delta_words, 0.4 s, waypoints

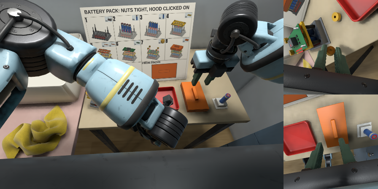R 209 369 288, 0 100 1, 100 0 6, 36. L -41 439 196, -46 74 48, 39 66 -64, 18. Base. Head -3 58. Camera 1295, 0 84 54, 100 0 0

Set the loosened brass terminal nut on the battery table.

R right 0 L left 7 down 1 near 3 tipaway 28 ccw 29 tipright 24 close 6 B500500500 E500500
